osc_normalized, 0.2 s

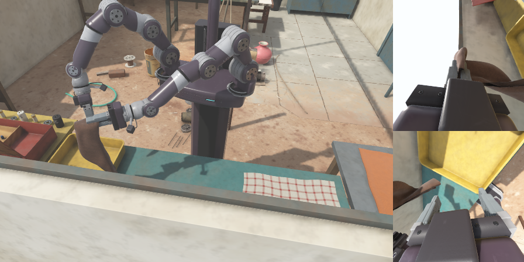R 435 -397 274, 25 24 -94, -69 -63 -35, 94. L 560 -274 396, 66 -75 -5, 5 10 -99, 10. Base. Camera 1115 322 1032, -70 -23 -68, -34 94 3

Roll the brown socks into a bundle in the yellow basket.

[0.000, 0.000, 0.000, 0.000, 0.000, 0.000, -0.99, 0.013, 0.002, 0.299, 0.466, -0.488, 0.014, 0.89, 0.000, 0.000, 0.000]
